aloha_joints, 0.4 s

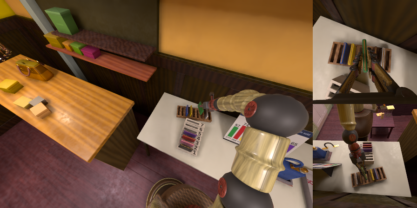R joints -23 43 -2 103 -117 -12 -81, 703 350 178, 38 37 -85, 70 -72 0, 12. Torso joints 309. Camera 33 248 971, 42 41 -81, 70 -72 0
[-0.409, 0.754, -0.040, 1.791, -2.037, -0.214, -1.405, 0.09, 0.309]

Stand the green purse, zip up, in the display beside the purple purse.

[-0.354, 0.672, -0.028, 1.839, -2.084, -0.422, -1.658, 0.06, 0.309]
